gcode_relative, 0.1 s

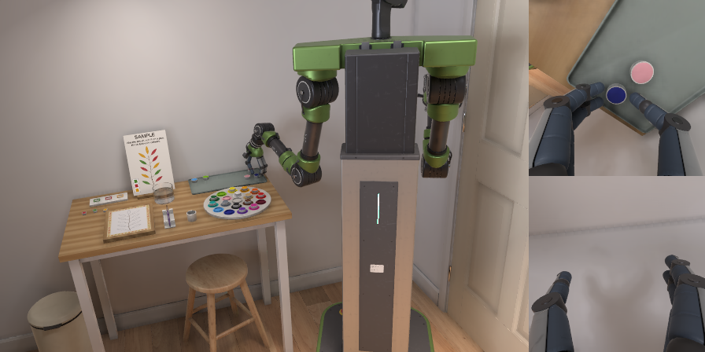R 618 -221 1156, 99 0 -13, 13 0 99, 126, tips 0 -75 146, 12 74 147, -12 74 147. L 434 565 830, 0 0 -100, 49 87 0, 35, tips 0 27 146, 12 -25 147, -12 -26 147. Base. Camera -1658 30 1746, 89 21 -40, 20 -98 -7

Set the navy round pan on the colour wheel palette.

T2 G91 G1 X0.0 Y0.0 Z0.0 A0.0 B0.0 C0.0 S28.0
T2 M100 (thumb) 0.0 5.3 -1.0
T2 M100 (index) 0.0 -6.0 -0.9
T2 M100 (middle) 0.0 -5.5 -0.9
